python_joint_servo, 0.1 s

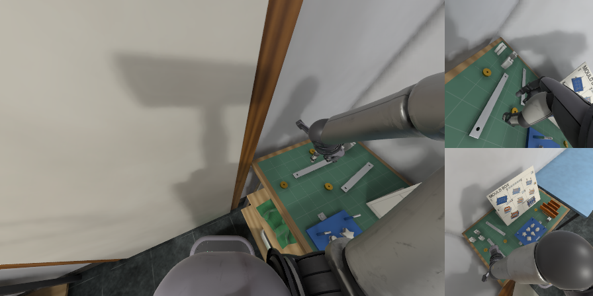R joints 160 16 -13 125 -80 -43 128, 400 -352 894, 0 -1 -100, 18 -98 1, 26, tips 13 13 104, 13 66 106, 5 37 63, -8 34 55. Torso joints 687. Base. Head 0 54. Camera 124 -2 1350, 58 0 -81, 0 -100 0
arm.servo_j([2.786, 0.271, -0.222, 2.179, -1.392, -0.743, 2.240])
arm.gripper.move(0.026)
arm.move_thumb(0.013, 0.013, 0.104)
arm.move_index(0.013, 0.066, 0.106)
arm.move_middle(0.005, 0.037, 0.063)
arm.move_ring(-0.008, 0.034, 0.055)
torso.move(0.687)
base.move(0.000, 0.000, 0.000)
head.move(-0.001, 0.949)

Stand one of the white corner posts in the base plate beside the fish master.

arm.servo_j([2.781, 0.281, -0.231, 2.163, -1.395, -0.739, 2.223])
